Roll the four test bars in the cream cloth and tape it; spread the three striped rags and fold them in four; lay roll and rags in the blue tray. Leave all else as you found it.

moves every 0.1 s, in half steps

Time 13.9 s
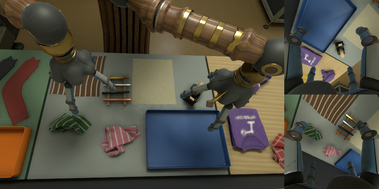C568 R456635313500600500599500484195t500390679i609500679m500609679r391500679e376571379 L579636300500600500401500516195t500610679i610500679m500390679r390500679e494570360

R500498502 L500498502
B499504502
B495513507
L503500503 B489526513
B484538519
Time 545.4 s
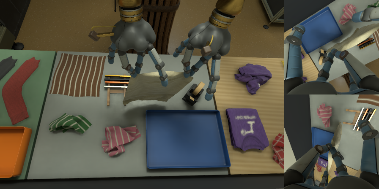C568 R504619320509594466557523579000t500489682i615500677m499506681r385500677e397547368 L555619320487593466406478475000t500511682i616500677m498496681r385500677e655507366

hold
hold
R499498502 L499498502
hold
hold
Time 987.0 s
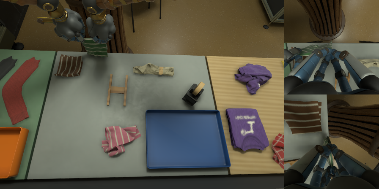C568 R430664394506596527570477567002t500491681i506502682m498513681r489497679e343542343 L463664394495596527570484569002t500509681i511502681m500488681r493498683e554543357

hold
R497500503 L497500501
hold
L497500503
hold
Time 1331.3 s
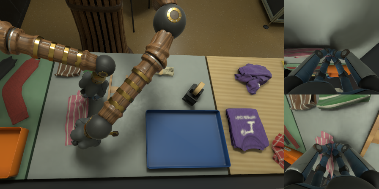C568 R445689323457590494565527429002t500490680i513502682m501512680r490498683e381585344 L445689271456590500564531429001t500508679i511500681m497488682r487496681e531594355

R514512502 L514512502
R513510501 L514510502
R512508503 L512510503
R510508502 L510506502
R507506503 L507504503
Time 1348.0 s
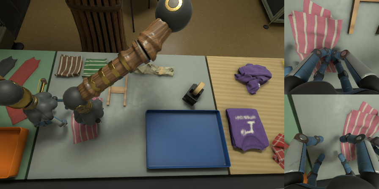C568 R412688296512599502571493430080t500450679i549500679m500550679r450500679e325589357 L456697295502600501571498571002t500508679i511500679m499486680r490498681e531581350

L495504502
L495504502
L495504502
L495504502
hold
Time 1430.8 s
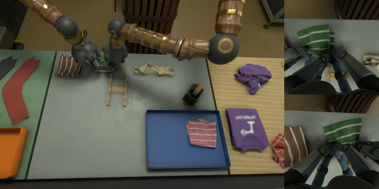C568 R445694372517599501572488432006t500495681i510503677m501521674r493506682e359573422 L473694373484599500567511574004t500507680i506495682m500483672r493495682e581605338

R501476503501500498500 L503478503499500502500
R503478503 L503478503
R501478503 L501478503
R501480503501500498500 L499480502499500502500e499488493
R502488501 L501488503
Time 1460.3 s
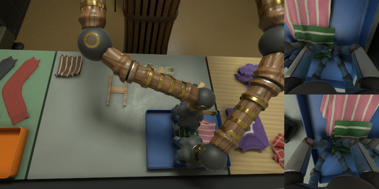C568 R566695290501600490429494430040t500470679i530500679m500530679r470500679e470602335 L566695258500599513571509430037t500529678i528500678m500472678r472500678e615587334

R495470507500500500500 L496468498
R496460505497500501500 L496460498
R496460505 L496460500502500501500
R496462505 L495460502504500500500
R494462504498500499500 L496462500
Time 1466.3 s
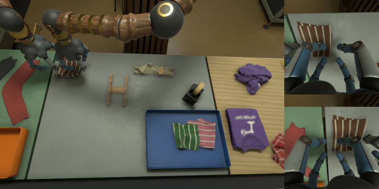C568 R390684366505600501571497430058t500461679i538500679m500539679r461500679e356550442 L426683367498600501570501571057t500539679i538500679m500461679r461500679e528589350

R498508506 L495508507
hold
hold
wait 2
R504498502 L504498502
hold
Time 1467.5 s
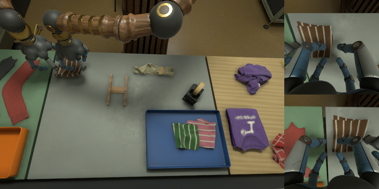C568 R390685366504600501572498431058t500461679i538500679m500539679r461500679e356551442 L425685367497600500569501572057t500539679i538500679m500461679r461500679e528590350

R503514503499500502500 L502516501
R504522502500502504500 L504526502499502497500
R502528501500502504500 L504532502
R502530501500502504500 L503532499
R506526502500502504500e501522483 L503528499501502498500
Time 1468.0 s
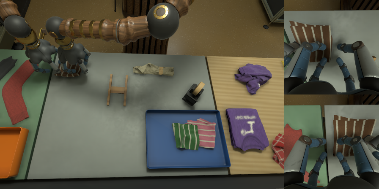C568 R390693366501600501571500430058t500461679i538500679m500539679r461500679e356557440 L426693366499600500570500571057t500539679i538500679m500461679r461500679e526593353

R504518502498502504500 L502522501
R502512501 L503514503
R501510503499500502500 L503508503
R503506503 L502506501
R503504503 L502506501
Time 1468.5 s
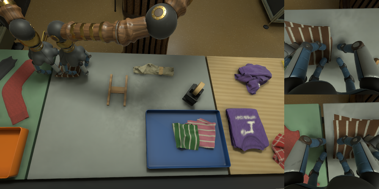C568 R390696366499600501571501429058t500461679i538500679m500539679r461500679e356560439 L426696367500600501570500571057t500539679i538500679m500462678r461500679e525595355

R502502501 Lm500499501
R502502501
Ri501501501
Ri502501501
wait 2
Rt500505500i496501500m500496500r505500500 L502502501t500495500i495500500m500504500r504500500
R501502503
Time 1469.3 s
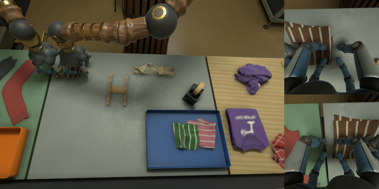C568 R390696366500600501571501429053t500464679i536500678m500537679r463500679e356560439 L425697366499600501570500571053t500536679i536500679m500464678r463500679e525596355

Rt500505500m500496500r505500500 Lt500495500i495500500m500504500r504500500
Rt500505500i496500500m500496500r505500500 Lt500495500i495500500m500504500r504500500
Rt500505500i497500501m500496501r505500500 Lt500495500i495500500m500504500r504500500
Rt500505500i496500501m500496500r505500500 Lt500495500i495500500m500504500r504500500
Rt500505500i496500500m500495500r505500500 Lt500495500i494501499m500504500r504500500
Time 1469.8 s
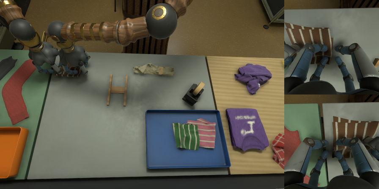C568 R391696366500600501571501429040t500472679i532501679m500532679r471500679e356560439 L425697367499600501570500571040t500528679i531499680m500468679r469500679e525596355

Rt500505500i495499500m500495500r505500500 Lt500495500i494501499m500505500r504500500
Rt500505500i498499500m500495500r505500500 Lt500495500i493501499r505500500
Rt500505500i500499500m500494500r505500500 Lt500495500m499505500r505500500
Rt500505500m499494500r505500500 L506504502t500495500i493501499m499506500r505500500
Rt500505500m499494500r506500500 Lt500495500i493502499r505500500
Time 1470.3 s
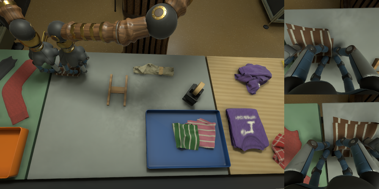C568 R391696366500600501571500429028t500479679i531501679m502527680r477500679e356560439 L425696366499600501570500571030t500521679i528498680m501471680r475500679e525596355

Rt500505500m498499499r506500500 L506504502t500495500i493502499m499501499r505500500
Rt500505500r506500500 Lt500495500i492502499r505500500
Rt500505500m498500499r506500500 Lt500494500i495502499r505500500
Rt500505500r506500500 Lt500494500i497502499r505500500
Rt500505500r506500499 Lt500494500r506500500
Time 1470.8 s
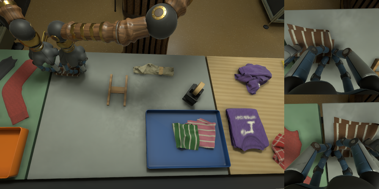C568 R391696366500600501571500429020t500487679i532502679m501526679r486500680e356560439 L425696367499600501570500571021t500512679i524498680m500472679r482500679e525596355

Rt500505500r507500499 Lt500494500r506500500
Rt500506500r507500499 Lt500494500r506500500
Rt500506499r508500500 Lt500493500r507501499
Rt500508500r509499500 Lt500493500r508501499
Rt500508499i498498499m499498499r510498498 Lr509502500
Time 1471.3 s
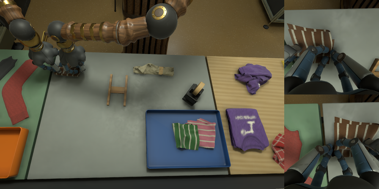C568 R391696366500600501571501429015t500491682i532502679m501526679r491503683e356560439 L425696367499600501570500571014t500505682i524498680m500471679r487498682e525596355

Rt500511494i488498496m499488496r516498492 Lr511502499
Rt500520486i476498489m499477488r529497482 Li495502498m500502500r511502498
Rt500527480i468499482m499468481r541496472 Lt500485492i483501492m500514494r519503487
Rt500504499i505500504m499506503r506495498 Lt500474485i472501483m500526486r532503475
Ri509500508 Lt500468480i468501478m500531480r541503466
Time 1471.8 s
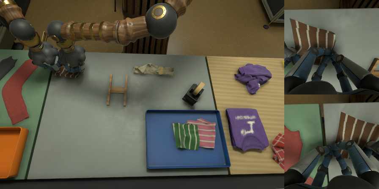C568 R390696366499600501571501429003t500494680i514500672m502517676r493505682e356560439 L425696367500600501570500571000t500504681i516497677m500484674r490495682e525596355

Ri508500507 Lm500521486r540505469
R502504501501500498500t500506498i500500502 L502504501499500502500
R502504501500500496500i496500501 L499504502498500504500e498496499
R504504500500500496500i496500500 L497504501500500506500
R506504500500500494500i495500500r505495498 L496504500
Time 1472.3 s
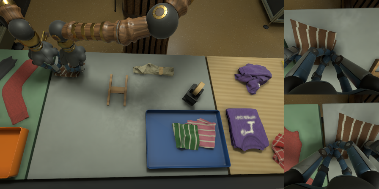C568 R391696366501600501571500429010t500492683i518500679m500522678r492504683e356560439 L425696367497600500570502571000t500502680i515496676m503487672r491494681e526595354

R508504501499500493500i495500500 L497504501500500504500
R508506501499500493500i495500500 L497504503500500506500
R508506501501500492500i494500500 L497504503501500507500
R508506501501500492500i494500500 L497504503501500507500
R508506501500500494500i493500499 L497504501500500506500
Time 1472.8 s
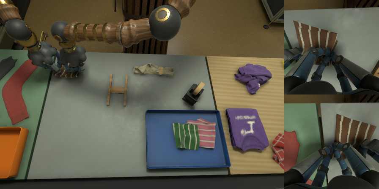C568 R391696366507600501570496429011t500492683i513500681m500523678r491504683e356560440 L424696367493600500570505571000t500502680i515496676m503487672r491493681e528596353

R510506502499500493500i491500500 L497504503500500506500
R510508502499500491500i490500500 L495504502501502507500
R509508504501500492500i489500498 L495504502501502507500
R510508502501500492500t500518491i481499487m500487494r521496489 L497506503500500506500
R510508502500500494500t500527485i469498476m500475486r535496479 L497506503500500506500
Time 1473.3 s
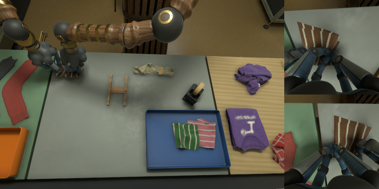C568 R393696366513599501570492429006t500493683i509503682m500519677r493505682e356560441 L423696366488599500570509571000t500502680i515496676m503487672r491493681e530597352

R508508501499500493500t500534479i461497466m500469479r544496469 L497506503500500506500
R508506501499500493500i461497469m501473482 L497506503501500507500
R508506501500500494500 L497506503
R508506501500500494500i462497470 L497506503500500504500
R506506500500500494500 L497506503500500506500
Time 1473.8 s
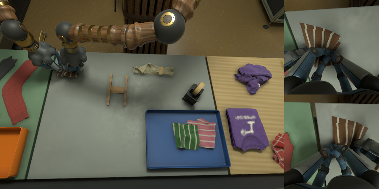C568 R394696366517598501570488429003t500495682i510503681m500517675r495506682e356561442 L422696366484599500570512571000t500502680i515496676m503487672r491493681e532598351

hold
R506506502
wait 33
R506504502 L499504502
R506498502 L501496503
R504488502 L501488503
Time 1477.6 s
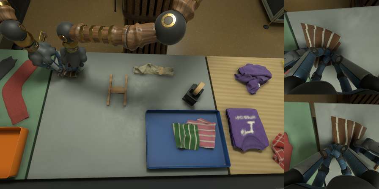C568 R395696366519598501569487429003t500494682i510503681m500517675r495506682e357561443 L421696367482598500569513571000t500502680i515496676m503487672r491493681e533598351

R503480503 L502480501
R503476503e498484504 L504476502
R503476503499500497500e500484500 L503476503e500484494
R502478501 L503478503
hold
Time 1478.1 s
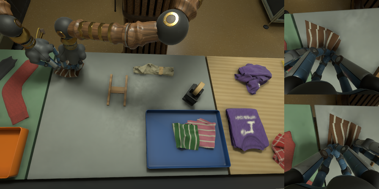C568 R395690366520598501569486429003t500494682i510503681m500517675r495506682e356557444 L421690367482598500569513571000t500502680i515496676m503487672r491493681e534595349

R501496503 L501496503502500501500
R501498503
hold
R502498501
hold
R502502501 L502502501
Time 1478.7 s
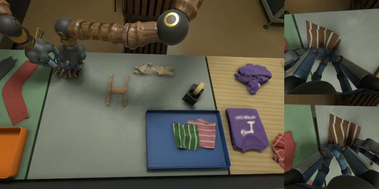C568 R395690366520598501569486429003t500495682i510503681m500517675r495506682e356556444 L421690367481598501569513571000t500502680i515496676m503487672r491493681e534595349

R502510501 L502510501
R502516501499500502500 L501516503
R501518503 L503518503
R503518503 L504518502498500499500
R503518503 L502518501
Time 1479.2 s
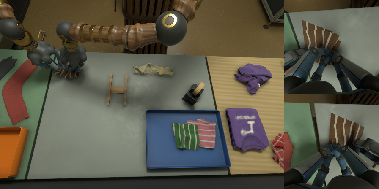C568 R395695366520598501569486429003t500495682i510504681m500517675r495506682e356560443 L421695367482598500570512571000t500502680i515496676m503487672r491493681e534597350

R504514502 L501514503
hold
hold
hold
R501504503501500503500t500529482i464496473m499475484r539495473 L504502502501500498500t500475484i473504482m497516489r537505472
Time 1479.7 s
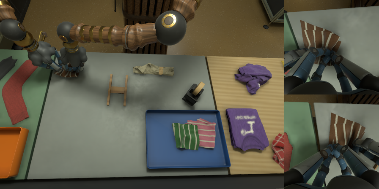C568 R395696366520598501569487429002t500495682i510504681m501517675r495506682e356561443 L421696367482598500570513571000t500502680i515496676m503487672r491493681e533598351

R498504504500500506500t500513491i485496488m499488491r520496486 L506500502500500496500t500491493i487504491m497505496r516504488
R497504503500500506500t500489498i511496496m499509501r487496497 L506500500500500494500t500515500i510504500m497486504r489504496
R497504503500500506500t500472498i526496499m499521504r469496498 L506502500500500494500t500531499i522504503m497475507r474504499
R497504503501500507500t500468499i526496501m499522505r467495499 L506500502500500496500t500534500i524503504m497474508r473504501
R498500504501500507500t500472499i521499502m500515503r466495499 L507498505500500496500t500529499i517501503m499485504r478504501
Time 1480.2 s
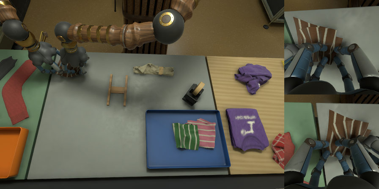C568 R393696366514599501570491429046t500470678i532500679m500536679r471501678e356560442 L422696367487599500570509571046t500530678i536500679m500464679r469497679e531598352

R497498503500500506500t500476498i510500500r473496499 L509500504500500494500t500524498i506500501r488504500
R497498503500500506500t500483498r487498499 L507500503500500494500t500517498r492504500
R497498503500500506500t500493499i497500499m500498499r496500500 L507500503500500496500t500509500i498500499m500502499r498502500
R499498502500500506500t500512499i486500495m500488495r514501498 L507500503500500496500t500490500i489500496m500511496r511500497
R499498502500500506500t500496503i501500500m501500500r498501502 L507500503500500496500t500477497i477500490m500523490r524500491
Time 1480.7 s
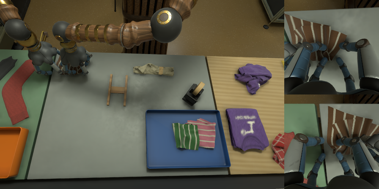C568 R392697367508600501571495429055t500458676i531500677m500533676r459499676e356560441 L424697367492600501570505571055t500542676i533500677m500468677r467500677e530597353

R500498504500500506500t500498503i505500501m500503501r501501502 L506498502500500496500t500471491i469500483m500531483r533500483e482490508
R498498504500500506500t500500502r500500502 L506498502499500493500i477500487m500523487r524500487
R497498503500500506500t500507500r503500501 L506496502t500493499i493500498m500507498r508500498
R498498504500500506500t500505500r504500500 L506498502500500496500t500519510i530499514m500469514r471499514
R498498504500500506500t500505500r504500500 L506498500500500496500t500520510i537499515m500463515r471498513
